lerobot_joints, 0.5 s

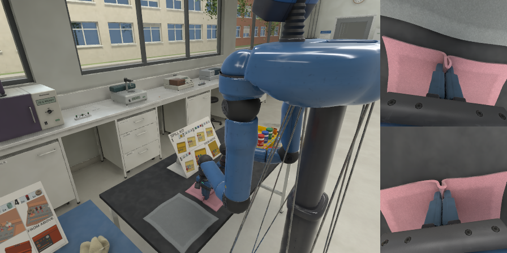R joints -20 -12 104 0 -92 -70, 343 -120 17, 1 0 -100, -100 -1 -1, 6. L joints -30 -8 100 0 -92 -59, 344 59 17, 0 -1 -100, 100 1 0, 7. Torso joints 816. Base. Camera -239 784 832, 63 -67 -39, -74 -68 -3
{"right_j1.pos": -20.3, "right_j2.pos": -11.9, "right_j3.pos": 103.6, "right_j4.pos": -0.4, "right_j5.pos": -91.5, "right_j6.pos": -70.2, "right_grip.pos": 6, "left_j1.pos": -30.3, "left_j2.pos": -7.6, "left_j3.pos": 99.6, "left_j4.pos": 0.3, "left_j5.pos": -92.0, "left_j6.pos": -59.1, "left_grip.pos": 7, "t1.pos": 816.1, "forward.pos": 0.0, "left.pos": 0.0, "turn_left.pos": 0.0}

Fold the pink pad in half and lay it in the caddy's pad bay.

{"right_j1.pos": -19.6, "right_j2.pos": -11.7, "right_j3.pos": 111.6, "right_j4.pos": 0.1, "right_j5.pos": -100.0, "right_j6.pos": -70.4, "right_grip.pos": 0, "left_j1.pos": -30.5, "left_j2.pos": -7.7, "left_j3.pos": 108.5, "left_j4.pos": 0.0, "left_j5.pos": -100.6, "left_j6.pos": -59.2, "left_grip.pos": 6, "t1.pos": 816.1, "forward.pos": 0.0, "left.pos": -0.1, "turn_left.pos": 0.0}
